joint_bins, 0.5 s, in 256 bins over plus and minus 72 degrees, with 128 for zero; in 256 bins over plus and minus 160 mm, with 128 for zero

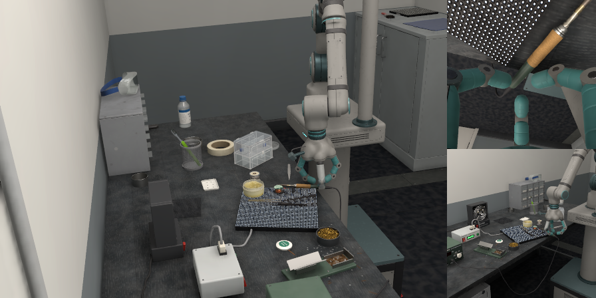R joints -74 -1 35 115 8 31 172, 168 344 13, -7 1 -100, -25 -97 0, 32, tips 0 -26 161, 22 13 161, -22 13 161. Camera 735 1834 849, -14 -91 -40, -98 18 -6

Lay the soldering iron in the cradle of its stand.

128 131 130 126 129 125 127 45 128 128 128 128 128 128 128 128 128
